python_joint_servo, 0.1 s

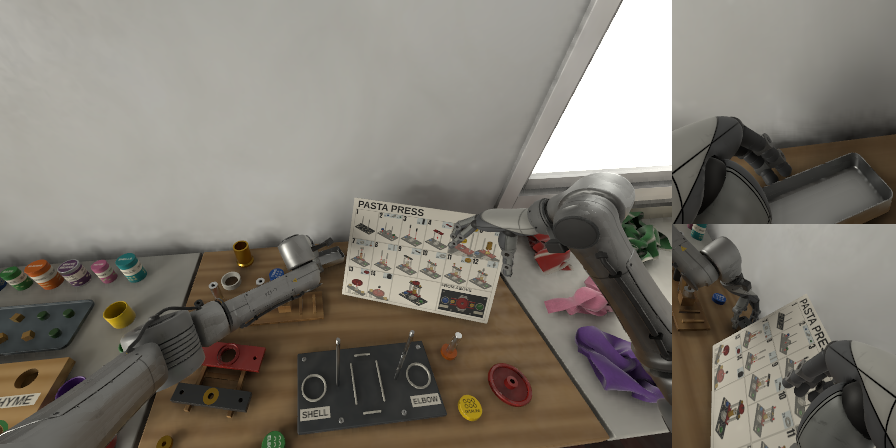R joints 11 49 7 130 66 -91 1, 520 -371 1073, 0 0 -100, 82 58 0, 104, tips 9 -10 133, 25 112 135, 6 113 135, -11 113 131. L joints 48 12 -63 59 12 -50 96, 769 -13 826, 11 -35 -93, -95 -31 1, 67, tips 12 -9 134, 26 -94 136, 7 -93 136, -11 -44 72. Torso joints 831. Base. Head -6 41. Camera 140 -12 1537, 75 -8 -66, -11 -99 0
right.servo_j([0.192, 0.862, 0.122, 2.273, 1.149, -1.587, 0.020])
right.gripper.move(0.104)
right.move_thumb(0.009, -0.010, 0.133)
right.move_index(0.025, 0.112, 0.135)
right.move_middle(0.006, 0.113, 0.135)
right.move_ring(-0.011, 0.113, 0.131)
left.servo_j([0.833, 0.215, -1.094, 1.036, 0.207, -0.867, 1.677])
left.gripper.move(0.067)
left.move_thumb(0.012, -0.009, 0.134)
left.move_index(0.026, -0.094, 0.136)
left.move_middle(0.007, -0.093, 0.136)
left.move_ring(-0.011, -0.044, 0.072)
torso.move(0.831)
base.move(0.000, 0.000, 0.000)
head.move(-0.106, 0.718)

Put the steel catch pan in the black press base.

right.move_middle(0.007, 0.113, 0.135)
left.servo_j([0.832, 0.209, -1.095, 1.024, 0.200, -0.859, 1.681])
left.gripper.move(0.059)
left.move_thumb(0.013, -0.013, 0.134)
left.move_index(0.026, -0.090, 0.136)
left.move_middle(0.007, -0.088, 0.136)
